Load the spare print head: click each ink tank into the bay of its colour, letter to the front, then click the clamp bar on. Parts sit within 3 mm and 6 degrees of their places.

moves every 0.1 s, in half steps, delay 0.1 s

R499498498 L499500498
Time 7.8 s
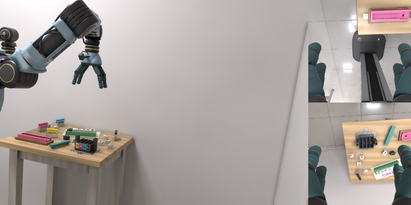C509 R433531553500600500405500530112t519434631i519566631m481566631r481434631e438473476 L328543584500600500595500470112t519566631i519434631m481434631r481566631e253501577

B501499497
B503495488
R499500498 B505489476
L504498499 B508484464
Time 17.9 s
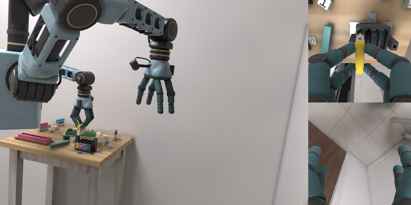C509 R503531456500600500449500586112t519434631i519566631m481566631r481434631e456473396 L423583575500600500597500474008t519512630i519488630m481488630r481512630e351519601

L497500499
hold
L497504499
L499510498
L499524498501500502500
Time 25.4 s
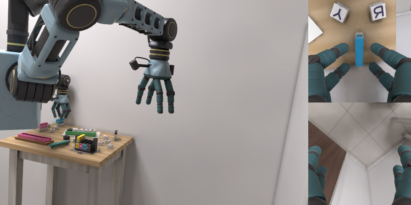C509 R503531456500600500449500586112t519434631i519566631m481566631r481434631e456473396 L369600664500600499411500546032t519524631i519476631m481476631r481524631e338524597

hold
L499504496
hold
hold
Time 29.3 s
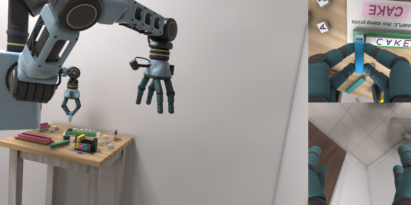C509 R503531456500600500449500586112t519434631i519566631m481566631r481434631e456473396 L396582625500600500600500501008t519512630i519487630m481487630r481512630e327523592

L537498442500602500500
L537498442499602498500
L537498442499600498500
L535498443499600498500
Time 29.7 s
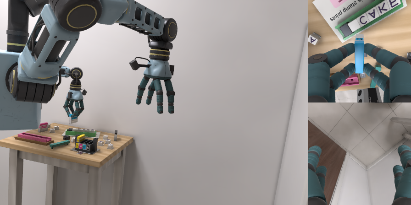C509 R503531456500600500449500586112t519434631i519566631m481566631r481434631e456473396 L402582616500600500584500445008t519512630i519487630m481487630r481512630e329523593

L535500445500602500500
L535498445500602500500
L537498444498602501500
L537498442498602501500
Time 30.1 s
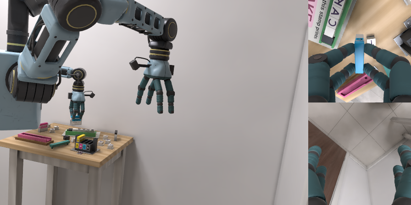C509 R503531456500600500449500586112t519434631i519566631m481566631r481434631e456473396 L408582607500600500540500408008t519512630i519487630m481487630r481512630e333522595

L537498442497600499500
L535498443499600498500
L535500445499600498500e538494516
L535500445500602500500e541492515
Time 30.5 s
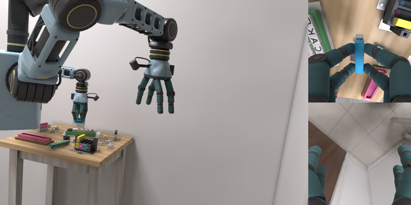C509 R503531456500600500449500586112t519434631i519566631m481566631r481434631e456473396 L414582597500600500483500402008t519512630i519487630m481487630r481512630e339522597

Re503496501 L535500445500602500500e545490513
L537498442500602500500
L535498445499602498500
L535498443497600499500
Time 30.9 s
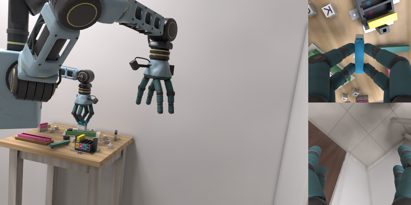C509 R503531456500600500449500586112t519434631i519566631m481566631r481434631e456473396 L421582588499600500431500428008t519512630i519487630m481487630r481512630e346521600

L535500445497600499500
L535500445500600500500
Re501502502 L535502445500600500500e558492507
L534504447500596500500
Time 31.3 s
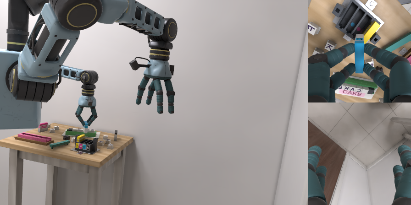C509 R503531456500600500449500586112t519434631i519566631m481566631r481434631e456473396 L427582579499600500403500477008t519512630i519487630m481487630r481512630e355521601

L527506456499580498500
L518508468499560498500
L510506481499536498500
hold
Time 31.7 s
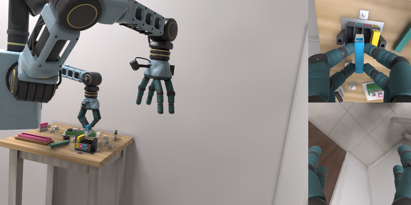C509 R503531456500600500449500586112t519434631i519566631m481566631r481434631e456473396 L432583573500600500402500521008t519512630i519487630m481487630r481512630e361520602

hold
L497500499500502500500
hold
hold
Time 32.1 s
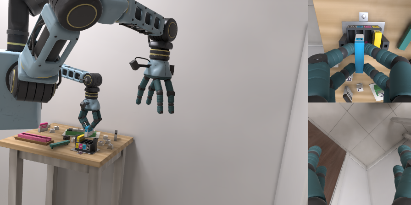C509 R503531456500600500449500586112t519434631i519566631m481566631r481434631e456473396 L432584572500600500403500526008t519512630i519487630m481487630r481512630e362520602

L497504499
L497510499499502498500
L498522501
L498534501
L497536499501500497500
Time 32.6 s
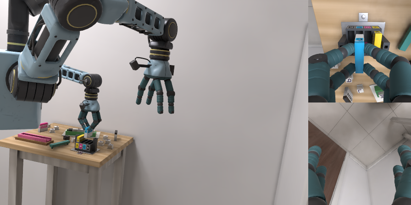C509 R503531456500600500449500586112t519434631i519566631m481566631r481434631e456473396 L432586572501600500404501527008t519512630i519487630m481487630r481512630e362522602

L497534499
L497528499
L497526499
L497524499
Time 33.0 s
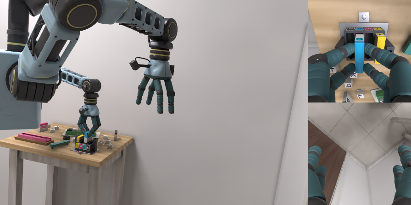C509 R503531456500600500449500586112t519434631i519566631m481566631r481434631e456473396 L432592572501600501404501527008t519512630i519487630m481487630r481512630e362523602

L497520499
hold
L498510501
hold
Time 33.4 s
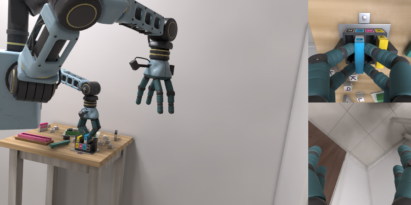C509 R503531456500600500449500586112t519434631i519566631m481566631r481434631e456473396 L432594572502600501404501527008t519512630i519487630m481488630r481512630e362524602

L498508501i500519491r500485494
hold
hold
L497510499t500486494i500524487m500522489r500479490
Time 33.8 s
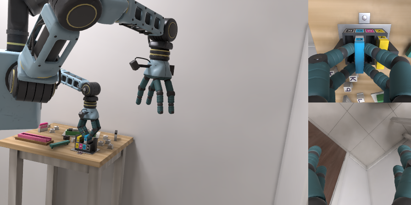C509 R503531456500600500449500586112t519434631i519566631m481566631r481434631e456473396 L432595572502600501404501527008t519512630i519487630m481488630r481512630e362524602

L497516499t500485493i500525486m500524487r500477488
L497522499
L498526501
L498530501i500525486r500477488
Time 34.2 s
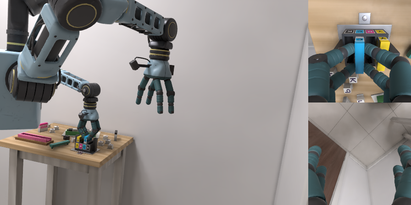C509 R503531456500600500449500586112t519434631i519566631m481566631r481434631e456473396 L432596572502600501404502527008t519512630i519488630m481488630r481512630e363525602

L498532501t500484492i500526486m500525486r500475486
Lt500482491i500527485m500527485r500473485
Lt500481490i500529483m500528483r500471483
Li500530482m500529482
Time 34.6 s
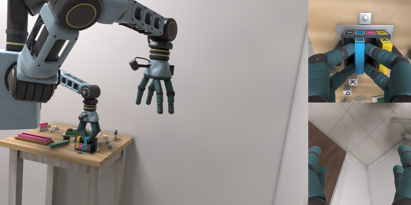C509 R503531456500600500449500586112t519434631i519566631m481566631r481434631e456473396 L432598572502600501404502527007t519512629i519488630m481488629r481512629e363525602

Lr500470482
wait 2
L496506499t500490496i500516493m500516493r500484493
L496494499t500500501i500501500m500501500r500501500
L496476501t500502500i500498500m500498500r500502500
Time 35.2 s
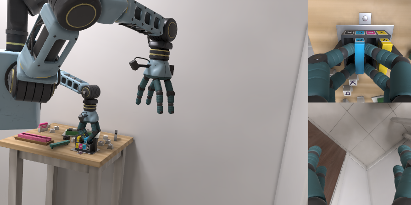C509 R503531456500600500449500586112t519434631i519566631m481566631r481434631e456473396 L432598572502600501404502527008t519512629i519488630m481488630r481512630e363525602

L491458505498494501500t500504500i500496500m500496500r500504500
L470444522500468500500t500508500i500492500m500492500r500508500
L442444540500436500500t500509501i500491500m500491500r500509501
L418460557500410500500m500493501
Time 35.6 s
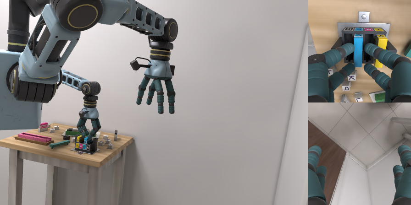C509 R503531456500600500449500586112t519434631i519566631m481566631r481434631e456473396 L430591574502600500402501518020t519518630i519482630m481482630r481518630e356523601

L406478570500396500500t500504501i500496501m500496501
L400492576500390500500
L398498577501388502500m500499500
L396498578501388502500t500501500m500499500r500501500
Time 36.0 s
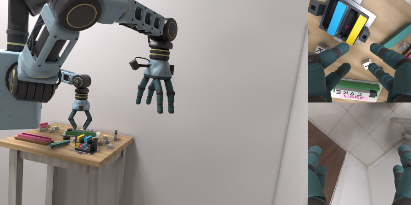C509 R503531456500600500449500586112t519434631i519566631m481566631r481434631e456473396 L415588585502600501408502460031t519523631i519476631m481477631r481523631e336523596

L396498576501388502500e399506443
L396500576500388500500e408510440
L396500576500388500500e418512438
L396500578500388500500e430512440
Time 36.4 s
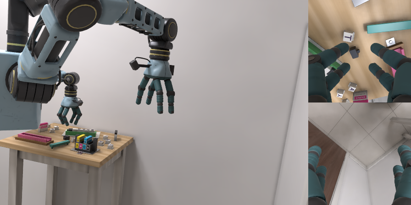C509 R503531456500600500449500586112t519434631i519566631m481566631r481434631e456473396 L398588598501600501451502413032t519524631i519476631m481476631r481524631e320524587

L396500578498390501500
L396500578498390501500
L396500578501388502500
L396500578501388502500e467504461
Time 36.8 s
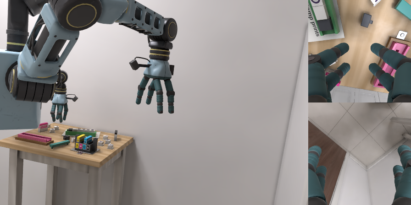C509 R503531456500600500449500586112t519434631i519566631m481566631r481434631e456473396 L380588612501600500513500401032t519524631i519476631m481476631r481524631e310525578

L396500578501388502500e477504470
L399506575501392502500e483510476
L406514570501398502500
L429524551500416500500
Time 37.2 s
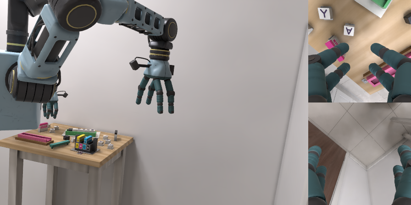C509 R503531456500600500449500586112t519434631i519566631m481566631r481434631e456473396 L364588624500600500570500428032t519524631i519476631m481476631r481524631e307526573

L453530534500436500500
L476524517501462502500
hold
hold
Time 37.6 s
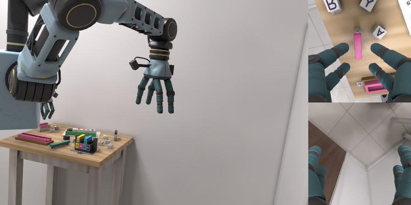C509 R503531456500600500449500586112t519434631i519566631m481566631r481434631e456473396 L356593630500600499590499457032t519524631i519476631m481476631r481524631e307526573

hold
hold
L499516498
L499534496502502499500
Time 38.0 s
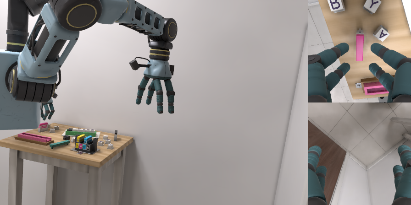C509 R503531456500600500449500586112t519434631i519566631m481566631r481434631e456473396 L356594630500600500591500458032t519524631i519476631m481476631r481524631e307526573

L499548496e504504505
L499550496e503510503
L499536498e504506505
hold
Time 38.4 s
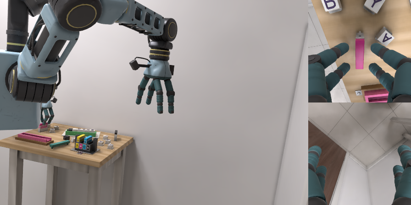C509 R503531456500600500449500586112t519434631i519566631m481566631r481434631e456473396 L356601630500600500590500457032t519524631i519476631m481476631r481524631e307527574

hold
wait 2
Lt500489500i500511500m500511500r500489500
Lt500497499i500506498m500505499r500496499
Lt500497500i500504500m500504500r500497500
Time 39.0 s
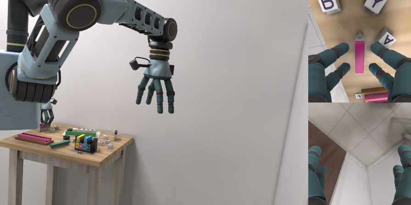C509 R503531456500600500449500586112t519434631i519566631m481566631r481434631e456473396 L356602630500600500590500457023t519520631i519480631m481480631r481520631e308527574

Lt500495500i500505500m500505500r500496500
Lt500496501i500504501m500504501r500497501
Lt500496500m500504500r500496500
Li500501500m500501500r500498500
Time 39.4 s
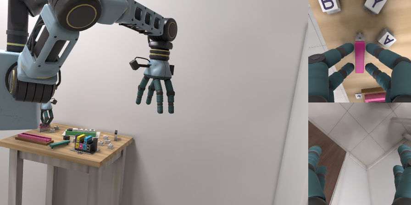C509 R503531456500600500449500586112t519434631i519566631m481566631r481434631e456473396 L356602630500600500590500457014t519515631i519485631m481485631r481516631e308527574

Lt500494498i500509497m500508497r500492497
Lt500489496i500516493m500515494r500485494
Lt500487495i500520491m500519491r500482492
L499488498t500488495
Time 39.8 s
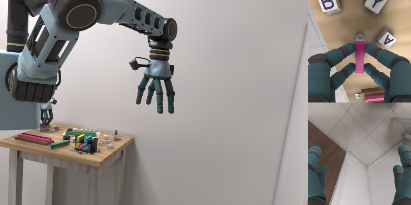C509 R503531456500600500449500586112t519434631i519566631m481566631r481434631e456473396 L356602630500600500590500457009t519513631i519488631m481488630r481513630e308527574

L499470498m500517492
L504442492
L515410484500498500500e491498488
L537402467500496500500e495502493
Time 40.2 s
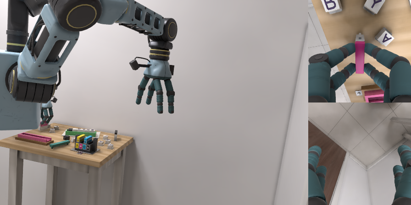C509 R503531456500600500449500586112t519434631i519566631m481566631r481434631e456473396 L356597630500600500590500457008t519513630i519488631m481488630r481513630e306526573

L565412445500494500500
L588438426498494501500
L605464413498492501500
L612482409498492501500e528500537
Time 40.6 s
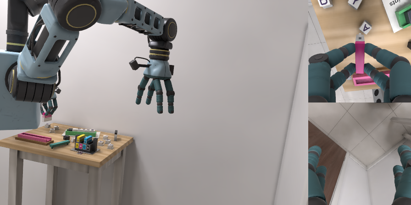C509 R503531456500600500449500586112t519434631i519566631m481566631r481434631e456473396 L367583622500600501592500460008t519513630i519488631m481488630r481513630e307525574

L615494406497492499500
L614498404499492498500
L614500404499492498500
L616500403499492498500
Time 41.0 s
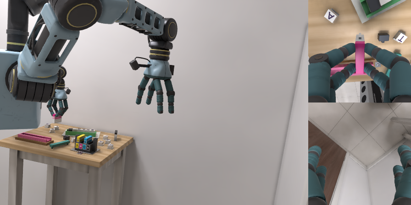C509 R503531456500600500449500586112t519434631i519566631m481566631r481434631e456473396 L386582607499600501593501464008t519513630i519488631m481488630r481513630e315525582

L616498403497492499500
L616498403497492499500
L614500404497492499500
L614500404499492498500
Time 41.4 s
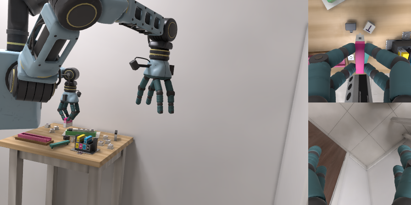C509 R503531456500600500449500586112t519434631i519566631m481566631r481434631e456473396 L405582592499600501595501468008t519513630i519488631m481488630r481513630e331522594

L610502405499492498500
L597504416499492498500
Re501502502 L577508432e603492520
L551510454
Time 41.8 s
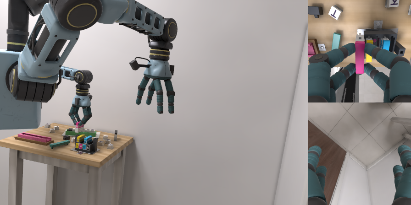C509 R503531456500600500449500586112t519434631i519566631m481566631r481434631e456473396 L423582578499600501596501473008t519513630i519488631m481488630r481513630e352521601

L527508473499498498500
L509504488
hold
hold
